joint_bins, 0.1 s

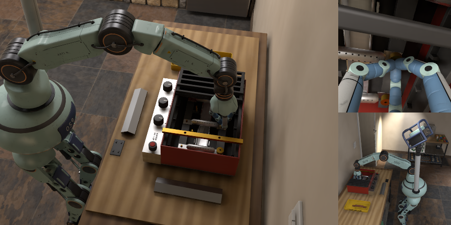R joints -5 55 57 -1 57 24, 672 53 928, 9 0 -100, 95 -31 8, 0, tips 0 -6 143, 7 4 144, -6 6 144. Torso joints 307. Base. Camera 634 -758 1954, -12 62 -77, 98 20 0

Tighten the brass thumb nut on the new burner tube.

128 128 129 128 127 170 1 128 128 128 128 128 128 128 128 128 128 128 128 128
